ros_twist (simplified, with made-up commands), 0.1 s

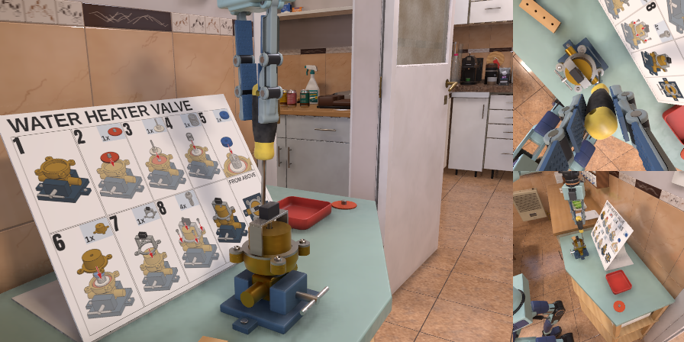R 498 197 1108, 0 0 -100, 86 -50 0, 33. Base. Camera 239 718 1157, 44 -87 -23, -90 -44 -3

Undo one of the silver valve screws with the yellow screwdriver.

twist: {linear: {x: -0.009, y: 0.003, z: 0.000}, angular: {x: 0.00, y: -0.01, z: 2.12}}
gripper: {position: 0.023}
cmd_vel: {linear: {x: 0.000, y: 0.000}, angular: {z: 0.00}}
